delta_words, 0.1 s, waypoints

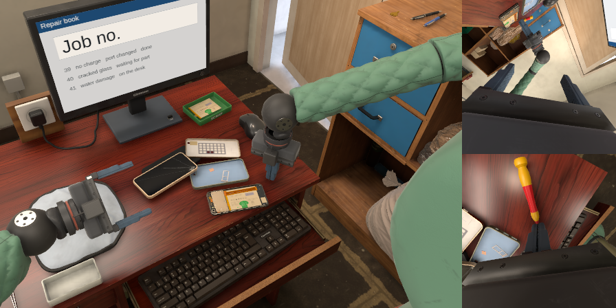R 138 805 725, 0 100 -1, 91 -1 -41, 1. L -171 671 552, 85 0 53, -37 -71 60, 94. Base. Camera 824, 3 71 70, 100 -4 0

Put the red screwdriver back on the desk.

R right 0 close 1 L right 0 tipaway 0 B500500500
